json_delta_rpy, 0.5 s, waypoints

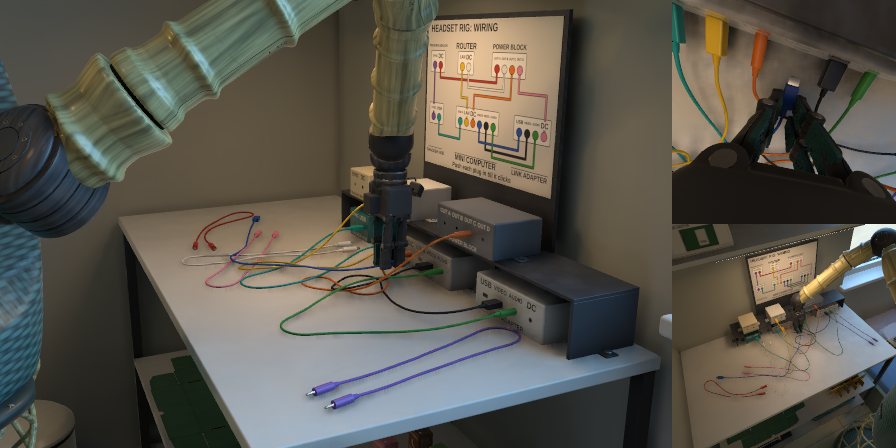R 688 -451 46, 0 0 -100, -69 -73 0, 15. Camera -560 -874 464, 89 38 -26, 39 -92 -1

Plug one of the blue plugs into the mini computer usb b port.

{"arm": {"position": {"x": 20.6, "y": -13.2, "z": 0.0}, "rotation": {"roll": 0.0, "pitch": 0.0, "yaw": -0.5}, "grip": 0.00}}
